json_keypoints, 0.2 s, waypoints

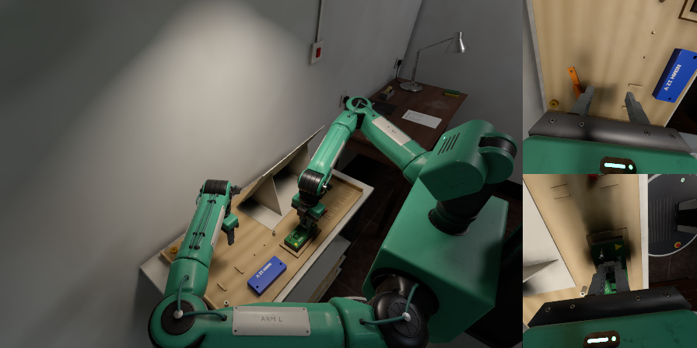R 414 -38 78, 0 1 -100, -100 6 0, 17. L 587 211 126, 1 0 -100, -100 5 0, 57. Camera 137 567 882, 47 -59 -65, -79 -62 -1
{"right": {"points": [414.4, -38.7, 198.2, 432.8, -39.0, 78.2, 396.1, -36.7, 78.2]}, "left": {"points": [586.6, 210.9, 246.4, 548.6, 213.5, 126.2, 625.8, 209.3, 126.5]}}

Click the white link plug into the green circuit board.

{"right": {"points": [414.8, -41.3, 194.5, 425.1, -41.2, 74.5, 405.2, -39.9, 74.5]}, "left": {"points": [586.7, 210.9, 246.2, 548.8, 213.6, 126.0, 626.0, 209.4, 126.5]}}
